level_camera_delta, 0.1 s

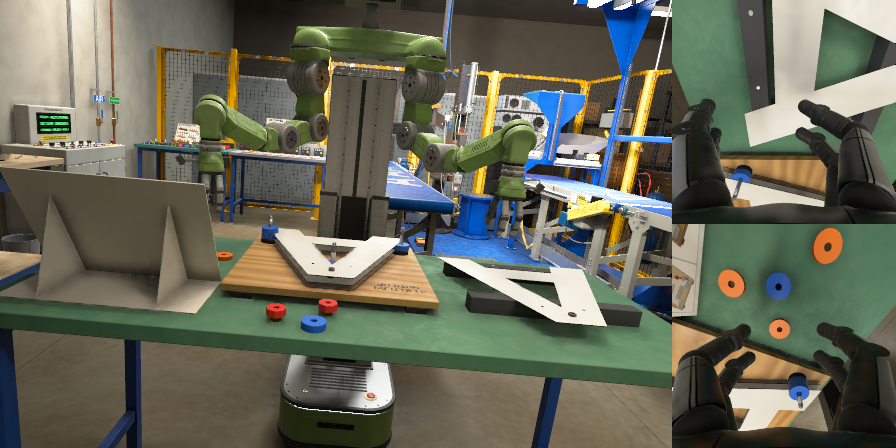R -336 245 1234, 0 100 1, -40 0 92, 73, tips 19 -44 146, 18 45 146, -18 44 146, -18 -44 146. L 484 241 1198, 0 100 0, -5 0 -100, 90, tips 18 23 146, 18 -83 143, -18 -84 142, -18 23 146. Base. Camera 402, 2 21 98, 100 -8 0

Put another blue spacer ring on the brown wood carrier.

R501498502500500500501t500500500i500500500m500500500r500500500 L501499503500500500501t500500500i500500500m500500500r500500500 B522485497
